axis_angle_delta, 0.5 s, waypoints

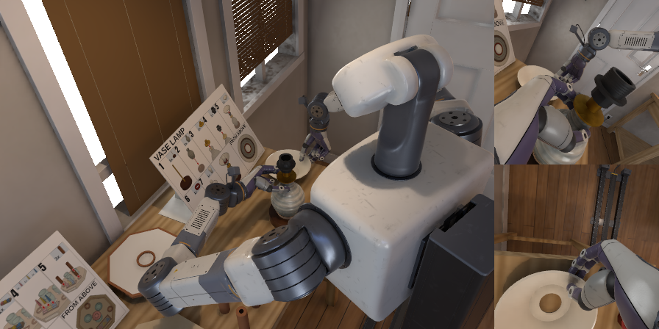R 591 -300 30, 11 66 -74, -12 -73 -67, 12, tips 16 36 122, 23 63 124, 6 62 124, -10 40 65, -21 39 58. L 453 -93 158, -60 -73 -31, -77 64 0, 36, tips 15 -21 124, 24 -69 126, 6 -73 126, -10 -43 56, -22 -42 51. Base. Camera -247 485 1066, 62 -40 -67, -61 -79 -9

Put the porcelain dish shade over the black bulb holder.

right position: 0.0 0.0 0.0; gripper: 1.2; thumb: -0.1 -0.1 0.2; index: 0.1 -0.1 0.1; middle: 0.0 -0.2 0.2; ring: 0.0 0.0 0.1; little: 0.0 0.0 0.1
left position: 0.0 0.0 0.0; rotation: 0.41 0.64 0.65 0.3; gripper: 2.1; thumb: 0.6 -2.6 -0.7; index: -0.1 1.2 -0.3; middle: -0.2 1.3 -0.4; ring: 0.0 0.0 0.0; little: 0.1 0.1 0.0
base: 0.0 0.0 0.0
